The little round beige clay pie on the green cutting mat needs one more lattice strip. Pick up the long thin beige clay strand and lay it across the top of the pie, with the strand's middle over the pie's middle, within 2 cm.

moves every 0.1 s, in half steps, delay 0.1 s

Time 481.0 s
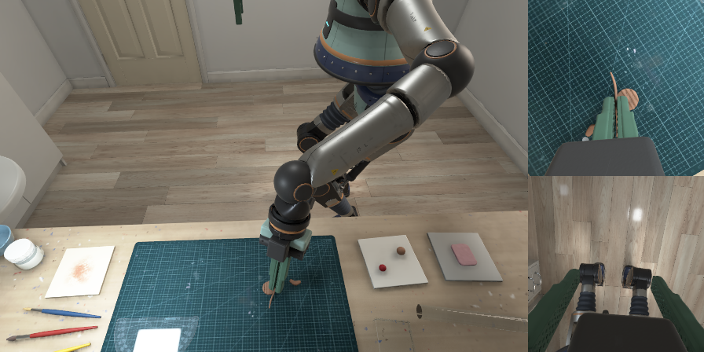C547 R481577487499600500499500600080e500529554 L501640310485594469410500544003e569558361

hold
L500494500
L500486500
L498480500
L496478501
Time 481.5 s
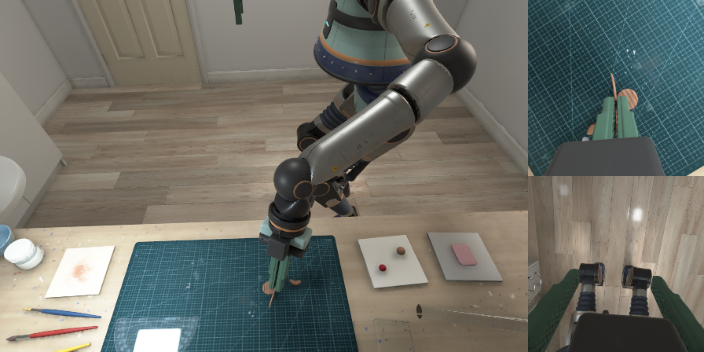C547 R481577487499600500499500600080e500529554 L501637310485594469410500544003e568555361

L487484501
L484492500
L485506500
L489514501
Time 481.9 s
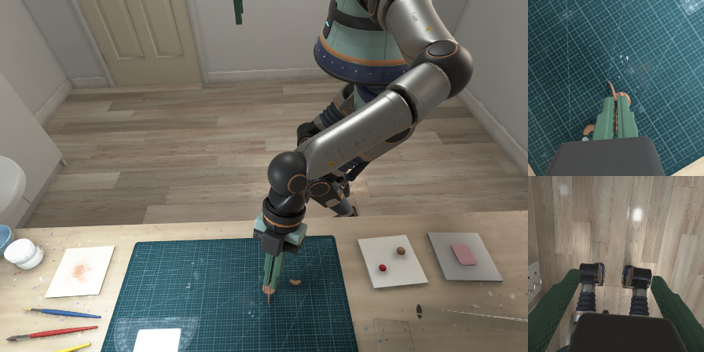C547 R481577487499600500499500600080e500529554 L498635311485594469410500544003e568561362

L494518500
L498518500
L500516500
L500512500
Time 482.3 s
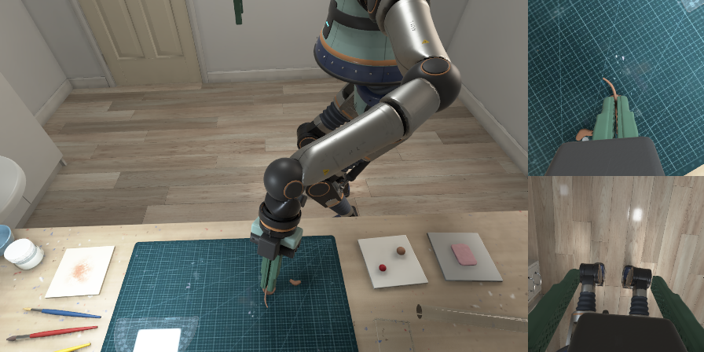C547 R481577487499600500499500600080e500529554 L497639311485594469410500544003e567566362

L500506500
L500502500
hold
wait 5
L500500500500500498507
